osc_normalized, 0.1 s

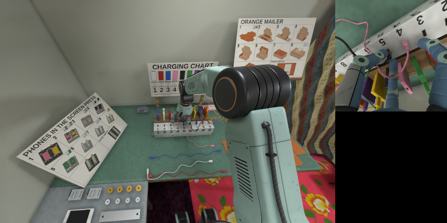R 532 47 118, 0 0 -100, 90 44 0, 43, tips 0 -16 150, 53 31 147, -7 9 146. Base. Camera 55 201 695, 70 -8 -71, -12 -99 0

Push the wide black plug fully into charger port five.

[0.000, 0.000, 0.000, 0.000, 0.000, 0.000, 0.29, 0.000, 0.000, 0.000, 0.000, 0.000, 0.000, -0.021, -0.020, 0.001, 0.000, 0.000, 0.000]
